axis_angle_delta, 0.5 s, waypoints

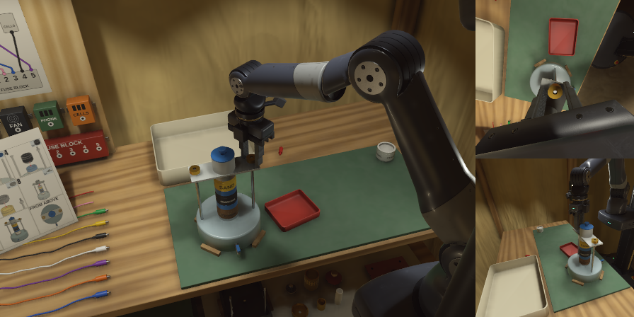R 525 289 1058, 0 0 -100, -84 -54 0, 36. Base. Camera -299 498 1761, 75 -16 -64, -24 -97 -5

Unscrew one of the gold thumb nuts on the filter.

position: 0.0 0.0 -0.3; rotation: 0.01 -0.01 1.00 16.9; gripper: 1.9
